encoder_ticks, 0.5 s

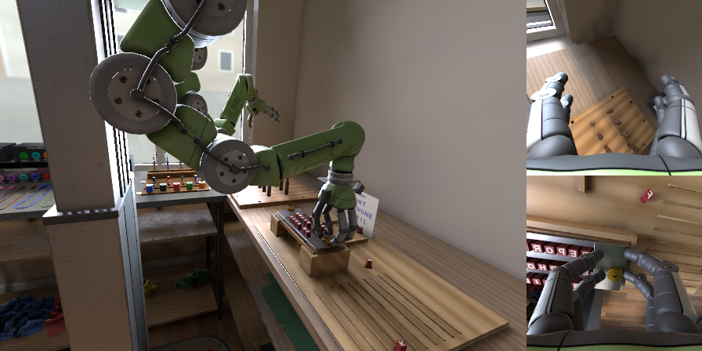R joints -8 -34 74 63 134 129 -138, 425 -148 103, 0 0 -100, 17 -99 0, 28, tips 19 -22 147, 18 22 147, -18 22 146, -18 -22 147. L joints 42 4 35 103 145 109 -106, 498 572 352, 59 52 -62, 78 -57 26, 126, tips 18 74 147, 18 -74 147, -18 -74 147, -18 74 147. Torso joints 762. Base. Camera 26 -619 425, 36 89 -27, 93 -36 5
1956,1662,2886,2765,3568,3513,478,28,19,-22,147,18,22,147,-18,22,146,-18,-22,147,2526,2089,2446,3218,3703,3285,841,126,18,74,147,18,-74,147,-18,-74,147,-18,74,147,762,0,0,2048

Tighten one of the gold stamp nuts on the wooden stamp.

1957,1663,2884,2766,3570,3512,481,18,19,-17,147,18,17,147,-18,17,146,-18,-16,147,2527,2089,2446,3217,3703,3285,841,126,18,74,147,18,-74,147,-18,-74,147,-18,74,147,762,0,0,2048
